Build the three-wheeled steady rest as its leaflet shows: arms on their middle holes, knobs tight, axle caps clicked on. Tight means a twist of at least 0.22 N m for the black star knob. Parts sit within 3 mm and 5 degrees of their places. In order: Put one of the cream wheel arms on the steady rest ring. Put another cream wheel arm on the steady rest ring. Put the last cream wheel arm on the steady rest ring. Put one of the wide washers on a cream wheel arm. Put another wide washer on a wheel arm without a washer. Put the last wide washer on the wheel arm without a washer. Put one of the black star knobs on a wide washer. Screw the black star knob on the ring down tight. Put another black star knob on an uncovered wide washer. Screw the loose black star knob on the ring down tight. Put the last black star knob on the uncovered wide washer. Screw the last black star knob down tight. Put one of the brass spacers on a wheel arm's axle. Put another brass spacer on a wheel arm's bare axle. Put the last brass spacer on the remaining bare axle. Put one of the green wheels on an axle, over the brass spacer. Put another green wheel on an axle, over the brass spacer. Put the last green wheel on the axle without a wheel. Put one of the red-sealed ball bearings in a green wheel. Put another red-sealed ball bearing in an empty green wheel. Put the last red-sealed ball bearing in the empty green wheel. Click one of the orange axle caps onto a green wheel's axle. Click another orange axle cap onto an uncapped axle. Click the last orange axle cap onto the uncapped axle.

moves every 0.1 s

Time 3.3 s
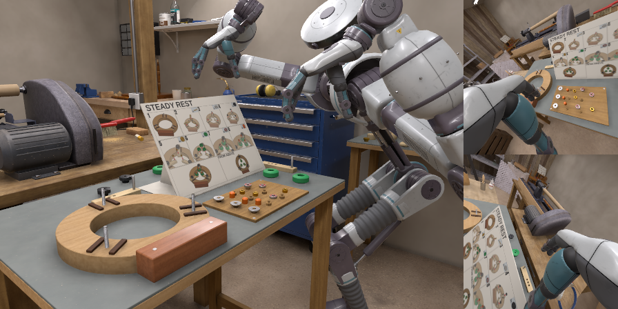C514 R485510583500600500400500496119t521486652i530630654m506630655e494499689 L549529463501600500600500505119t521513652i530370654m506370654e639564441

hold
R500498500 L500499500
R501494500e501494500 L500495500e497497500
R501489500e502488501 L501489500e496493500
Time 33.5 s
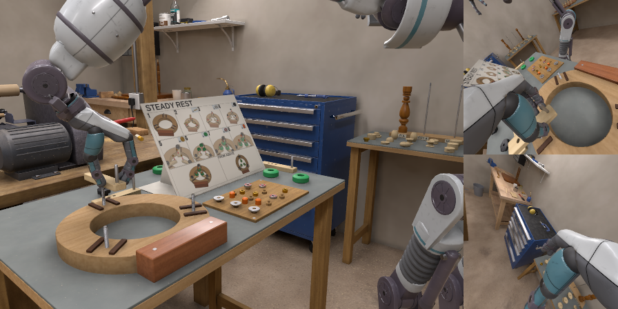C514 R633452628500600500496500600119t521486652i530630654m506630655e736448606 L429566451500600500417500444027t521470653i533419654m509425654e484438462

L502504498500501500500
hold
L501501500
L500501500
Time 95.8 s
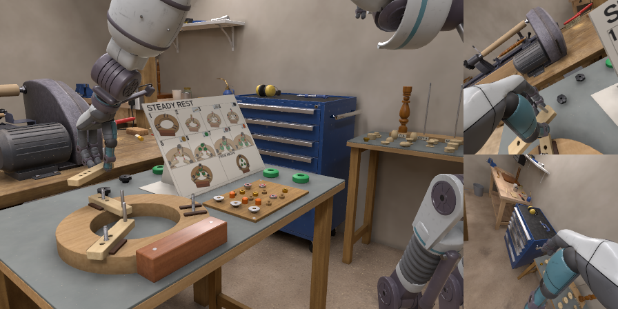C514 R633452628500600500496500600119t521486652i530630654m506630655e736448606 L413563476500600500585500448028t522470653i533418654m508426655e501422431

L499491477500481500500
L502493479500481500500
L503493480499480500500e513500480
L505494482499480500500e512500482
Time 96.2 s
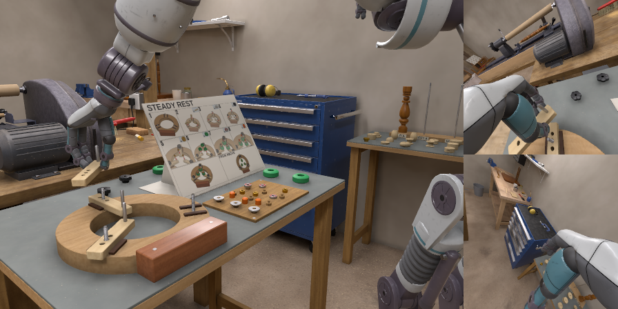C514 R632452628500600500496500600119t521486652i530630654m506630655e736448606 L413560466500600501597500474028t522470653i533418654m508426655e506422422

L507494483499481500500e512502482
L509496485500481500500
L511496486500480500500
L512497487499480500500t500477494i499507498
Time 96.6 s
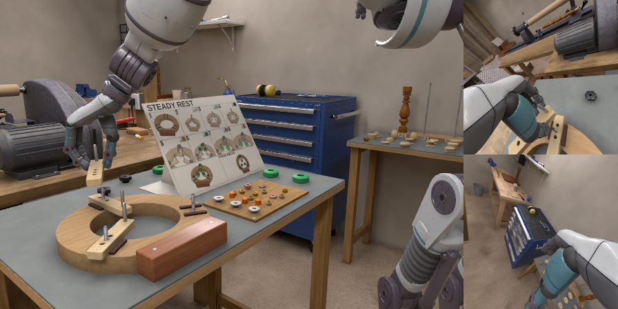C514 R633452628500600500496500600119t521486652i530630654m506630655e736448606 L416557460500600501600500503028t522470653i533418654m508426655e512424413

L513498489499481499500
L514498490500481499500
L515498491500481500500
L517499492499481500500
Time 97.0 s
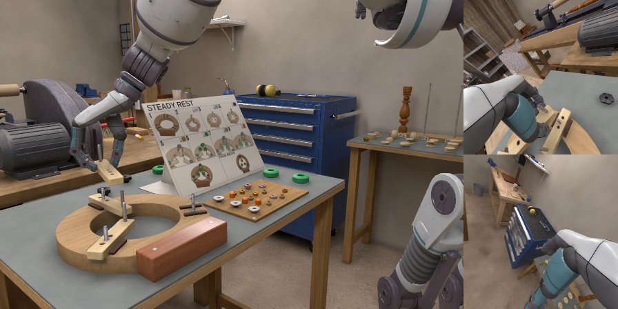C514 R632452628500600500496500600119t521486652i530630654m506630655e736448606 L422556455500600501595500531028t521470653i533418654m508426655e515425409

L517500491499480499500
L518500492499480499500
L519501493500481499500
L520501494500481499500
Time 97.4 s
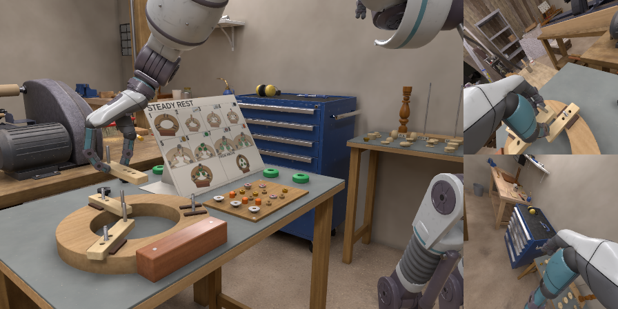C514 R633452628500600500496500600119t521486652i530630654m506630655e736448606 L430556451500600501582500557028t521470653i533418654m508426655e516425408

L520502494499480499500
L520502494499480499500
L521503495500481499500
L522503495500481499500e499505500
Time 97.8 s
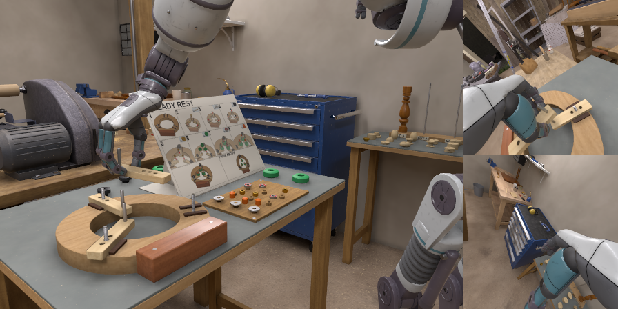C514 R632452628500600500496500600119t521486652i530630654m506630655e736448606 L438557448499600501562500578028t521470653i533418654m508426655e516425408

L522503495499480499500e498506500
L523504495499480499500
L523506496500481499500
L523507496500481499500
